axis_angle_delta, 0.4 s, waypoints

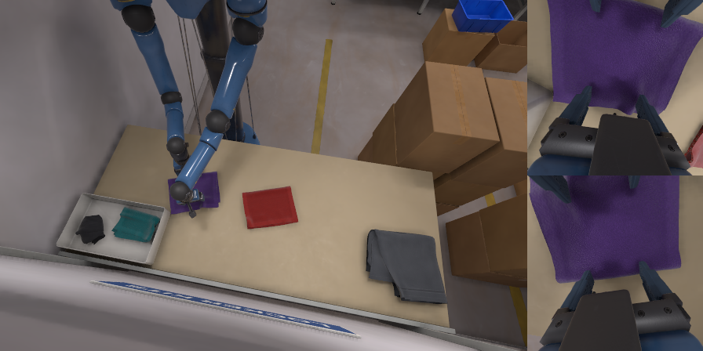R 493 -21 45, 16 7 -98, 39 -92 0, 84. L 617 31 44, -16 -6 -99, -39 92 1, 82. Base. Camera 941 429 1186, -41 -7 -91, -18 98 0

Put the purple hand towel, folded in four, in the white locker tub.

right position: 0.2 -0.1 -2.1; rotation: 0.55 -0.82 0.15 0.1; gripper: 7.8
left position: 0.1 -0.3 -2.1; rotation: -0.11 -0.99 0.07 0.1; gripper: 7.8
base: 0.0 0.0 0.0
